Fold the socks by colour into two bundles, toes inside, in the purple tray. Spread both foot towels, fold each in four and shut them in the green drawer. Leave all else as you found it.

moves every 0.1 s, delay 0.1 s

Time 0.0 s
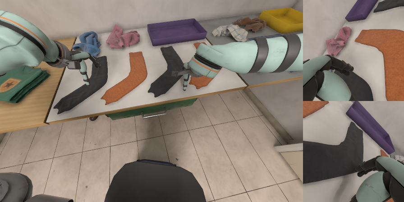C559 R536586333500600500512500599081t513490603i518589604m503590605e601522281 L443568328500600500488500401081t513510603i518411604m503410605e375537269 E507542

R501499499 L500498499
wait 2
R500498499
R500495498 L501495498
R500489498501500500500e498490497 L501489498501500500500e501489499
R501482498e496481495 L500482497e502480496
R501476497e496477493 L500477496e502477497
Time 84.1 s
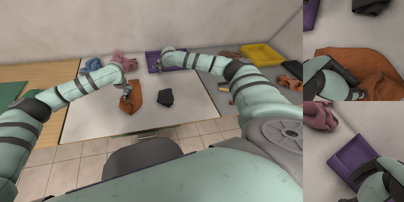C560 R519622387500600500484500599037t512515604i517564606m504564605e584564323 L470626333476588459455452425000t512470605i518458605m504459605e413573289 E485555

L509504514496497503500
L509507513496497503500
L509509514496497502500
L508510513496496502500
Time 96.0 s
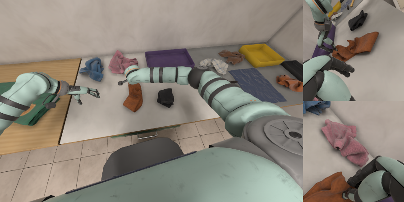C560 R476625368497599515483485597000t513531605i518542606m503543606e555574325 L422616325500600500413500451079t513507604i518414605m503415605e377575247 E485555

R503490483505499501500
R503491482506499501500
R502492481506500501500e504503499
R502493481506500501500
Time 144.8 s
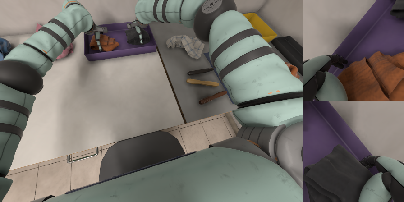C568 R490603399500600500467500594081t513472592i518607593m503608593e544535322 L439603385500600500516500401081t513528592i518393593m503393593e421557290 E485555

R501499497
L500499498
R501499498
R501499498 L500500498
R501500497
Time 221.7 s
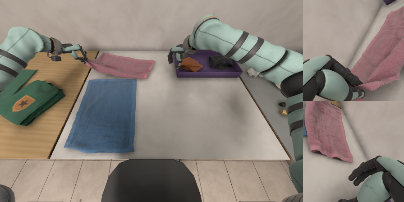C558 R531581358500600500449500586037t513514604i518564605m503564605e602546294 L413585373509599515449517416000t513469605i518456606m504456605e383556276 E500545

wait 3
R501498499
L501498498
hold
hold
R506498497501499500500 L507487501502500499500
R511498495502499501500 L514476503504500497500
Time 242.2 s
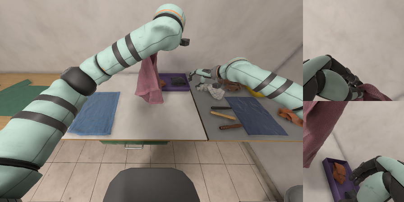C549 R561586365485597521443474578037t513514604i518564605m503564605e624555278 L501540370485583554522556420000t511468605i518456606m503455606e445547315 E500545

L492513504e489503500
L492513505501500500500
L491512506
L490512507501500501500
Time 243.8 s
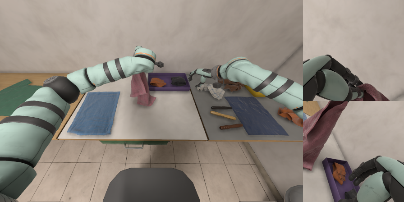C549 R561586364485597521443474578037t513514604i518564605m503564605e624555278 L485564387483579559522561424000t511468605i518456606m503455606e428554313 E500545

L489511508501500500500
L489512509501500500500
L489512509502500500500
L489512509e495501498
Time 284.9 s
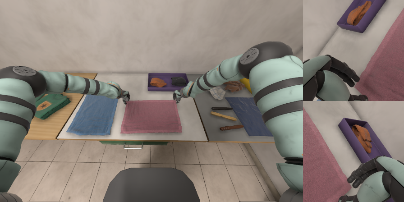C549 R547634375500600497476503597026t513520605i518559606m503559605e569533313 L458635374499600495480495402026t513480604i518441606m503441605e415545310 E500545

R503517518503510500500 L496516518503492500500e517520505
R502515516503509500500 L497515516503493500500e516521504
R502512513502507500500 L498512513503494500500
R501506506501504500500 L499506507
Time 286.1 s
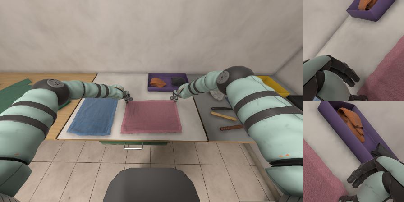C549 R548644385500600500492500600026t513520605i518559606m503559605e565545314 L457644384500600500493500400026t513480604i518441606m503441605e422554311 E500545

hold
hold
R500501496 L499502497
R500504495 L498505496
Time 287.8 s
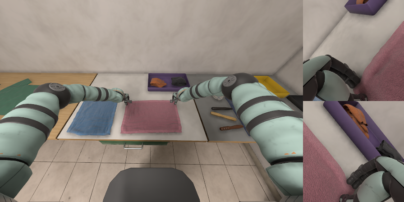C549 R547648383500600500492500600018t513524605i518554606m503555605e572551314 L455648382500600500494500400018t513477604i518446606m503446605e421558311 E500545

Rt500505500i500493500m500495500e509506498 L500500497t500496500i500506500m500505500
R501501496t500505500i500493500m500494500 L500500496t500495500i500507500m500505500
R501501496t500506499i500492499m500494499 L500500496t500495500i500507500m500505500
R500501496t500506499i500491498m500494499e505505498 L500500497t500495500i500508499m500505500
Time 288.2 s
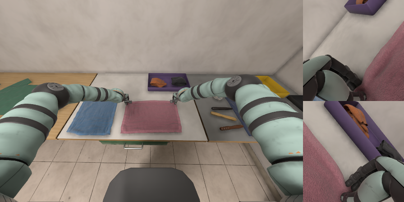C549 R547648382500600500492500600010t513528605i518549607m503550606e575552313 L455648381500600500494500400008t513472605i518453606m503451605e420557311 E500545

R500501496t500506499i500490497m500494499e507507498 L500500497t500495500i500508498m500505500
R501501496t500506500i500496499m500495500e505506498 L500501496t500494500i500507498m500505500
R501501496m500495500e504505498 Lt500496500i500503499m500506500
Rt500500499m500494500e502505499 L500501496t500498499m500506499
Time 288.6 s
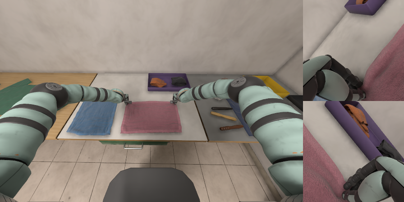C549 R547648381500600500492500600001t513531605i518543606m503545606e578553312 L455648380500600500494500400002t513471606i519457606m503456606e419557311 E500545

Rt500499499m500493499 Lt501487496i498509497m500504498
R500501498t501511497i499494498m500496498 Lt503471487i497519491m501508494
Rt503527489i498484493m501492495 Lt506458476i496527484m501512491
Rt505540478i497476486m501488492 Lt507455472i496529481m501514491
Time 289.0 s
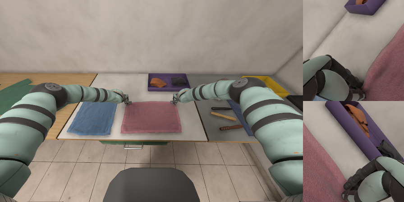C549 R548648381500600500492500600000t513533604i518541605m503542606e579554312 L455648380500600500494500400000t512471605i518458605m504459605e419557311 E500545

Rt506537475i497475484m501488492
hold
R500495497501500500500 L501496498501500500500
R500487495502500500500t507531478 L501489496502500499500
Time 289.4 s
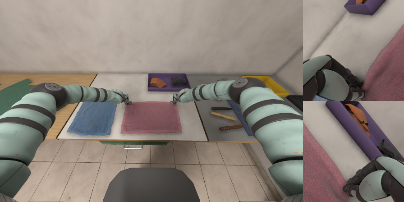C549 R548648380500600500492500600000t511542602i518538604m504540604e579553312 L455648380500600500494500400000t512469605i518457606m504459605e418557310 E500545

R500481493503500501500 L500482493504500499500
R500479491504500501500 L500479491505500500500
R500480489505500500500 L501479489505500500500
R500482487506500500500 L501482487505500500500e488491495
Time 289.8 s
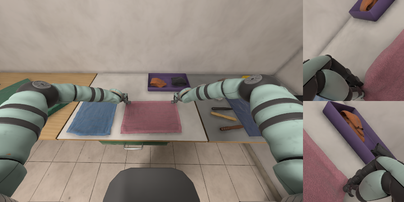C549 R548641377499600506492494600000t512542602i518538604m504540604e587549309 L455641377500600506494506400000t512469605i518457606m504459605e411553308 E500545

R500484485506500501500 L500484485506500500500
R500485483506500501500 L500485484506500500500
R500487481507500501500t506528481i497480488m500490494 L501487482507500499500
R500489481507500501500t504522486i499485492m500494496 L501489480507500499500
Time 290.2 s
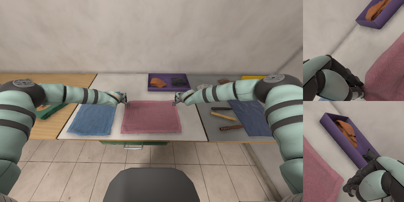C549 R547634371499599515492485599000t512542602i518538604m504540604e596548305 L455634371500599515495515401000t512469605i518457606m504459605e404551304 E500545

R501492480507500501500t502515491i500490495m499496498 L500491480507500500500
R501494479507500501500t501507495i501495498m499499500e513505492 L500495479507500500500
R500496478507500500500t501499499i503500501m499501502 L501496478507500499500
R499497477507500500500t501497500i505503501m500502502 L501496477507501499500e490507492
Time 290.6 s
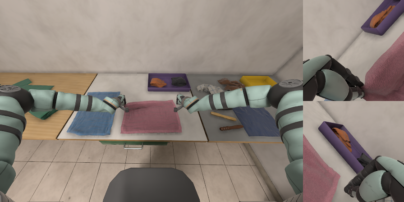C549 R547631363498596526493474596000t510541601i517539604m502540604e603550301 L455631363501597526495526404000t512469605i518457606m504459605e397554300 E500545

R500497478506500501500t499497500 L501497478507501500500e492506493
R500497480506500501500 L501497481506500500500
R500497486 L501498487504500500500
R500499494502500500500i501503501 L500499494
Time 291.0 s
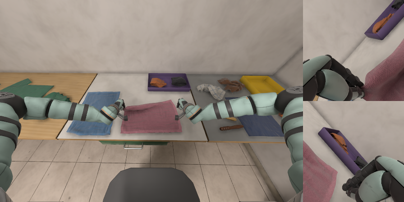C549 R547630355497594535493465593000t511538601i519539604m502541605e607553298 L456630355502594535495535407000t512468605i518457606m504459605e394557297 E500545

Rt499499500
hold
Ri501502501
hold
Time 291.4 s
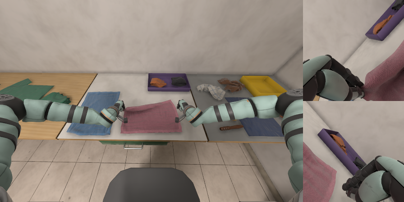C549 R547630354497593536493464593000t511538601i520540605m502541605e608554297 L456630354502593536494536407000t512468605i518457606m504459605e394557296 E500545

R499499501499499500500t499498500i502502501
R498501510496497500500t499492501i501506502m500506501
R496503519492496499500t498483501i501516503m499515501
R494503526490494498500t499478501i501520502m499516500e480484515
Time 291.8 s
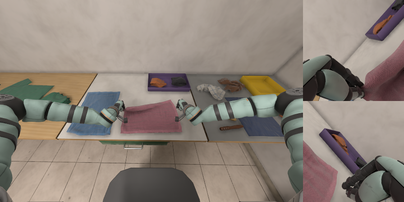C549 R547631358496595532490468594000t510535602i521543606m502545606e605552300 L456630354502593536494536407000t512468605i518457606m504459605e394557297 E500545

R493503529490493498500t500483501i499514500m500515500e475483517
R493503528490494498500t501490501i499513500m501510500
R493504526490495498500t502497501i499509499m502505500
R493507524492495499500i498504498
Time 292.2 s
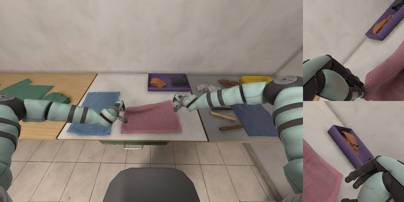C549 R544634370497599516480484597033t510516603i520561608m502562606e593546307 L456630354502593536494536407000t512468605i518457606m504459605e394557296 E500545

R494510521493495499500m501500499
R495512519493496498500
R494513518494496498500
R494514515495497498500t501501501
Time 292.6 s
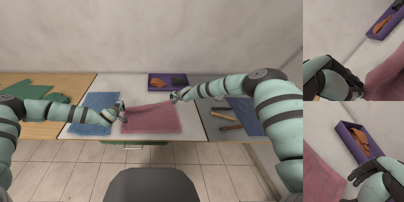C549 R541640379498600504473496596034t511516603i519562606m503562606e576545313 L456630354502593536494536407000t512468605i518457606m504459605e394557296 E500545

R495510512497498499500
R497502507t502501501i499500500
R500498501
Rt501500500
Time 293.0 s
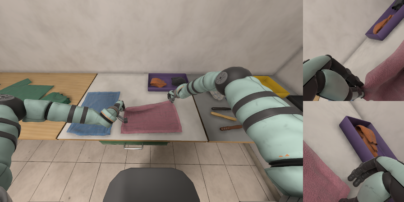C549 R540643384499600500470500595033t512517604i518562606m503562605e564546314 L456630354502593536494536407000t512468605i518457606m504459605e395557296 E500545

hold
hold
hold
R501502496
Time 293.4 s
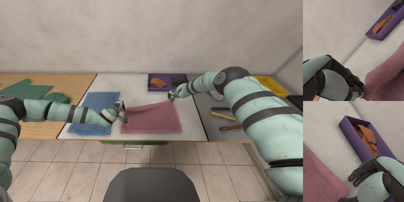C549 R540643384499600500471500596033t513517604i518562606m503562605e563546314 L456630354502593536494536407000t512468605i518457606m504459605e394557296 E500545

R501505495
R501507494
R501507494
R501506495
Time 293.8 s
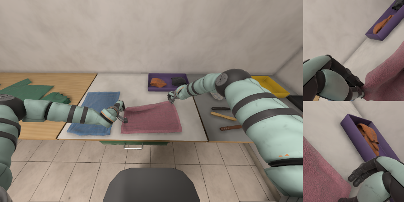C549 R540646383500600500471500596033t513517604i518562606m503562605e567549314 L456630354502593536494536407000t512468605i518457606m504459605e394557296 E500545

R501506495
hold
hold
R501500497t500502500i500495499m500497500
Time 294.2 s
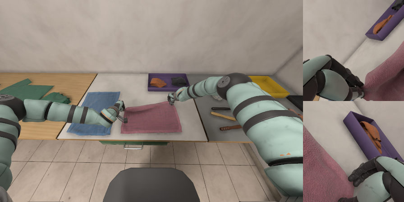C549 R540648382499600500471500596033t513517604i518562606m503562605e568551314 L456630354502593536494536407000t512468605i518457606m504459605e394557296 E500545

R501500496t500504500i500493499m500495500
R501500496t500504500m500495500
R501500496t500504500i500495500m500495500
R501500495t500504500i500496500m500495500
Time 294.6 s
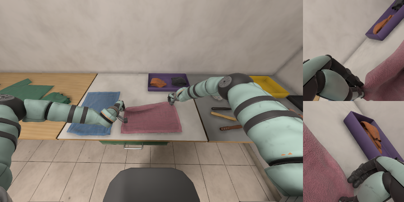C549 R540648382500600500471499596025t513520604i518557605m503558605e569551314 L456630354502593536494536407000t512468605i518457606m504459605e394557297 E500545

R501500495t500504500i500496500m500495500
R501500496t500504500i500496500m500495500
R502500496t501504500i500496500m500495500
R502500495i500496500m500495500
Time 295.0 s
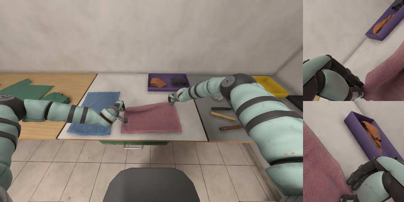C549 R540648381499600500471499596016t512524604i518552605m503552605e571551313 L456630354502593536494536407000t512468605i518457606m504459605e394557297 E500545

Rt500504500i500495500m500495500
R501500496t500504500i500495500m500495500
R501500496t500504500i500495500m500495500
R501500496t500504500i500495500m500494500
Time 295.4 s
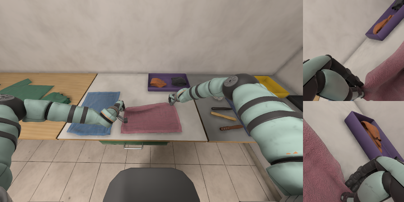C549 R540648380499600500471499596007t513527604i518548606m503547606e573551313 L456630354502593536494536407000t512468605i518457606m504459605e394557297 E500545

R501501496t500505500i500494500m500494500
Rt500506500i500493499m500493499
R501501497t500507500i500492498m501496499
Rt501511497i499492497m501494497
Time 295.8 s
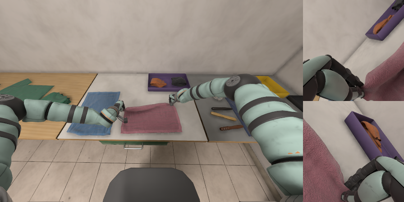C549 R541648380499600501471499596003t512528606i518545606m503543607e574551313 L456630354502593536494536407000t512468605i518457606m504459605e394557297 E500545

Rt503528488i497481491m502488494 Li495530481
R501501497500501500500t506541476i496472484m502483490
R501495495501502501500t507543472i496470481m503482489
R501488494503502502500
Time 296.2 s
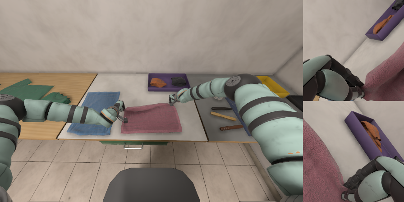C549 R541648379499600501472499596000t513530605i518543606m502540606e576551313 L456630354502593536494536407000t512468605i519457606m504459605e394557297 E500545

R502483493504503501500
R503481492505504501500t506542473
R503482489506504502500
R504484487506504502500
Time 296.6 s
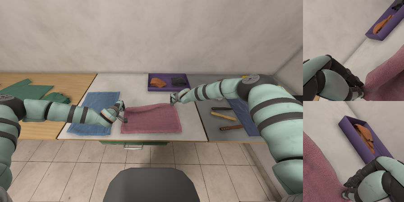C549 R541641376498600508477492597000t513531605i518543606m503540606e588550309 L456630354502593536494536407000t512468605i519457606m504459605e394557296 E500545

R505485485506505502500
R505486483507505501500
R504488482507504501500
R504489481506504502500e516503491
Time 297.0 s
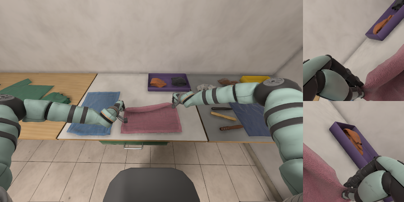C549 R543635370497598518484482597000t513531605i518543606m503540606e598551304 L456630354502593536494536407000t512468605i519457606m504459605e394557296 E500545

R503491479507504502500e514504491
R502494478507504501500
R502494477506504500500
R502495477506503500500
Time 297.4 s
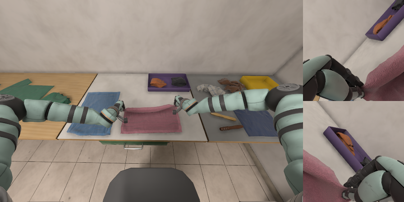C549 R544632362496596528490472595000t513531605i518543606m503540606e604554300 L456631354502593536494536407000t512468605i519457606m504459605e394557297 E500545

R501495479506502501500
R501496482505502501500
R501497489
R500498496501501500500
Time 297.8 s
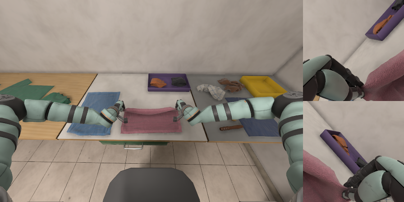C549 R545630354497593536494464593000t513531605i518543606m503540606e608557297 L456631354502593536494536407000t512468605i519457606m504459605e394557297 E500545

hold
hold
hold
hold
R502499493502499500500e501501499 L500498490502500499500
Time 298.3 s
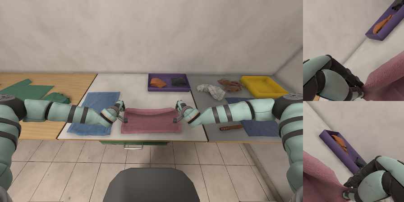C549 R545630353497593536494464593000t513531605i518543606m503540606e608557297 L456631354502593536494536407000t512468605i519457606m504459605e394557297 E500545

R504500487505499500500e506504495 L500499482505500499500
R504499483506499500500e507508493 L501500478506500500500
R503499482506499500500 L501499477506500500500
R502501483506500500500 L501500479505500500500
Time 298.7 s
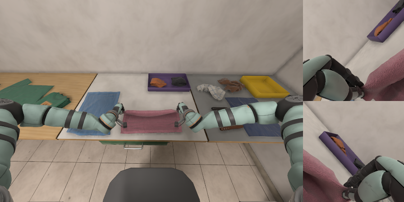C549 R546630348496591542493458590000t513531605i518544606m503540606e611560294 L456630347503591542495542410000t512468605i519457606m504459605e391562293 E500545

R501503484505500500500 L501502481505500500500
R500506485505500500500 L500505483505500500500
R500507485505500501500 L500508484505500499500e500513495
R500508485504500501500 L500509484505500500500
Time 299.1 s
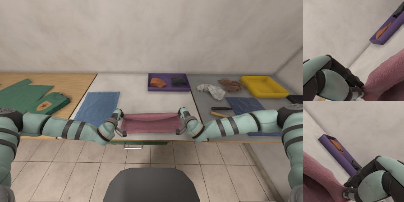C549 R546632342496587549493451587000t513531605i518544606m503540606e612566290 L456632339503587549495549413000t512468605i519457606m504459605e390568290 E500545

R500509486504500500500 L500509485504500500500
R500510486504500500500e498514496 L501510486504500500500
R500511487504500500500e498513496 L501511487504500500500
R500512488504500500500e498514495 L500512488503500500500
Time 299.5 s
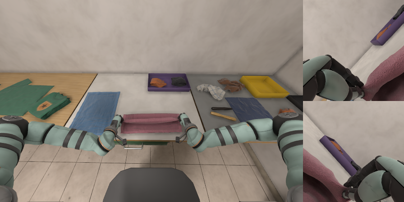C549 R546637336496584554493446584000t513532605i518544606m503540606e612573288 L456637333503584554495554416000t512468605i519457606m504459605e390575287 E500545

R500512488503500501500 L500512488503500500500
R500512489503500501500 L501512489503500500500
R500510491503500500500 L501510491503500500500
R500505495 L500505495
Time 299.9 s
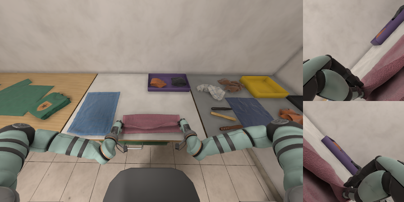C549 R546643332495581558493442581000t513532605i518544606m503540606e611579285 L456643329503581558495558419000t512468605i519457606m504459605e391581284 E500545

hold
R500499499
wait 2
R500498499
hold
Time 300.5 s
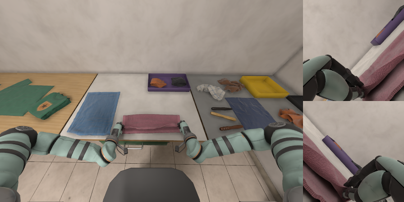C549 R546644331495581559493441581000t513532605i518544606m503540606e611580285 L456644328503581559495559419000t512468605i519457606m504459605e391582284 E500545

hold
R500499497 L500499497
R500500495 L500500495
R500500494 L500500494
R500500494 L500500494
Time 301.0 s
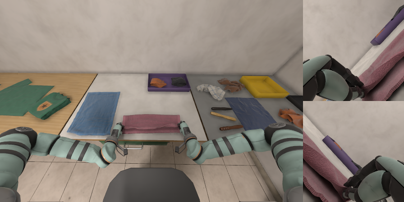C549 R546644330495581559493441581000t513532605i518544606m503540606e611580284 L456644327503581559495559419000t512468605i519457606m504459605e391582283 E500545

R500500496 L500500496
hold
hold
hold
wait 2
